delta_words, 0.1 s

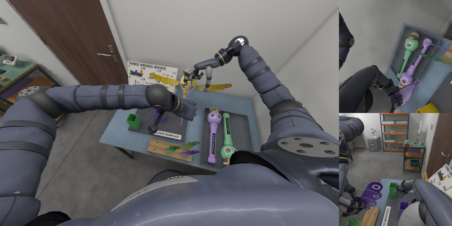R 123 375 394, -27 79 -55, -93 -6 36, 80, tips 15 -1 125, 24 94 125, 7 94 125, -10 40 65, -21 39 59. L 66 439 281, 5 84 54, -93 -16 32, 0, tips 16 -41 123, 21 -51 126, 4 -49 124, -12 -47 121, -27 -49 109. Base. Head -16 57. Camera 810, 0 84 54, 100 0 0

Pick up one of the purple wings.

R right 31 down 51 near 12 tipaway 8 cw 4 tipright 8 open 1t500500500i500500500m500500500r500500501l501500500 L left 15 away 9 tipnear 2 ccw 4 tipright 2 open 1t504468482i498523488m501508495r501504498l500500500 B500500500
